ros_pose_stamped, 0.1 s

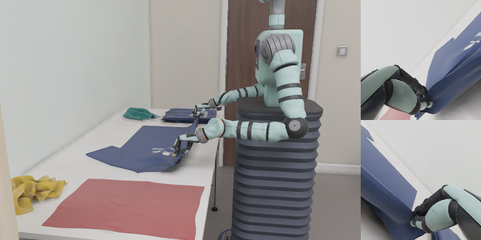R 384 -325 872, 40 0 -91, 91 -1 40, 0, tips 13 31 105, 19 42 105, 3 40 104. L 389 288 874, 40 0 -91, -91 1 -40, 1, tips 14 -29 105, 18 -43 106, 4 -43 106. Base. Camera 186 1578 1359, 15 -96 -25, -99 -15 0
right_pose: {position: {x: 0.3843, y: -0.3248, z: 0.8725}, orientation: {x: 0.694, y: 0.690, z: 0.146, w: 0.145}}
right_gripper: {position: 0.0000}
right_thumb: {thumb_x: 0.0131, thumb_y: 0.0311, thumb_z: 0.1049}
right_index: {index_x: 0.0187, index_y: 0.0417, index_z: 0.1054}
right_middle: {middle_x: 0.0035, middle_y: 0.0405, middle_z: 0.1043}
left_pose: {position: {x: 0.3886, y: 0.2875, z: 0.8738}, orientation: {x: -0.689, y: 0.695, z: -0.147, w: 0.145}}
left_gripper: {position: 0.0011}
left_thumb: {thumb_x: 0.0140, thumb_y: -0.0289, thumb_z: 0.1049}
left_index: {index_x: 0.0181, index_y: -0.0426, index_z: 0.1057}
left_middle: {middle_x: 0.0042, middle_y: -0.0427, middle_z: 0.1056}
base: {forward: 0.0000, left: 0.0000, turn_left: 0.000}

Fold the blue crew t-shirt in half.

right_pose: {position: {x: 0.3655, y: -0.3251, z: 0.8546}, orientation: {x: 0.691, y: 0.686, z: 0.162, w: 0.160}}
right_thumb: {thumb_x: 0.0191, thumb_y: 0.0727, thumb_z: 0.0774}
right_index: {index_x: 0.0129, index_y: 0.0132, index_z: 0.0863}
right_middle: {middle_x: 0.0046, middle_y: 0.0287, middle_z: 0.0963}
left_pose: {position: {x: 0.3699, y: 0.2886, z: 0.8553}, orientation: {x: -0.685, y: 0.692, z: -0.160, w: 0.162}}
left_gripper: {position: 0.0000}
left_thumb: {thumb_x: 0.0197, thumb_y: -0.0713, thumb_z: 0.0781}
left_index: {index_x: 0.0140, index_y: -0.0141, index_z: 0.0875}
left_middle: {middle_x: 0.0042, middle_y: -0.0279, middle_z: 0.0965}
